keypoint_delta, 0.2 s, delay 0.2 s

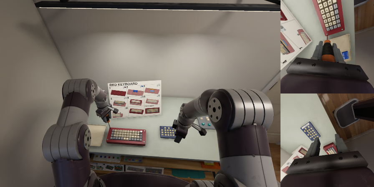R 208 658 322, 0 100 -1, -39 -1 -92, 50. L -226 737 483, -1 100 0, -55 -1 -84, 30. Base. Head 4 45. Camera 1769, 0 71 70, 100 0 0

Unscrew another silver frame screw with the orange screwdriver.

R500500500 L499502501537500523468499476 B500500500
